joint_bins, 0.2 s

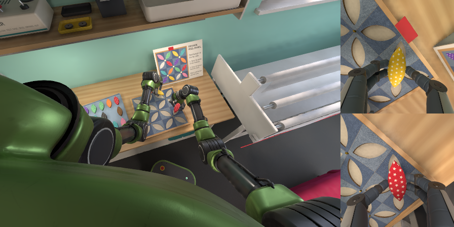R joints -32 27 66 33 -70 122, 556 138 83, 0 1 -100, -9 -100 -1, 33, tips 0 -25 144, 12 24 146, -12 25 146. L joints 13 18 81 13 -61 159, 638 322 85, 0 0 -100, 100 -10 0, 32, tips 0 24 145, 12 -25 146, -12 -26 146. Torso joints 695. Base. Camera 94 17 882, 43 17 -89, 35 -94 0

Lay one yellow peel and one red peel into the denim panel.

129 127 130 129 127 127 36 128 128 128 128 128 128 128 128 128 126 128 129 126 128 130 35 128 128 128 128 128 128 128 128 128 128 128 129 128
